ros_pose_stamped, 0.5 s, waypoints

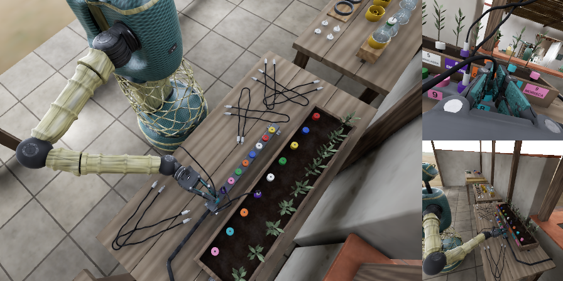R 770 -460 93, 100 2 1, 2 -100 0, 11. Camera 931 -605 1100, -28 30 -91, 81 59 -5
pose: {position: {x: 0.7701, y: -0.4601, z: 0.0927}, orientation: {x: -0.703, y: -0.009, z: -0.711, w: 0.008}}
gripper: {position: 0.0109}

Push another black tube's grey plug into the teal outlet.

pose: {position: {x: 0.7719, y: -0.4599, z: 0.0720}, orientation: {x: -0.720, y: -0.007, z: -0.694, w: 0.009}}
gripper: {position: 0.0000}
